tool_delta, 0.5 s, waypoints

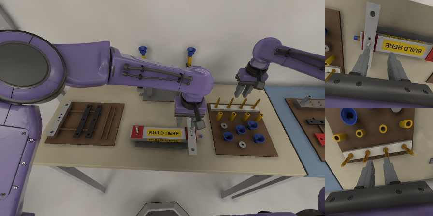R 346 494 457, 0 100 0, -100 0 3, 24. L 87 484 301, 0 100 0, -100 0 4, 42. Base. Camera 1463, 0 79 61, 100 0 0

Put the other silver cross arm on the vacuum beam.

R500501500500500500500 L474705513500500500500 B500500500
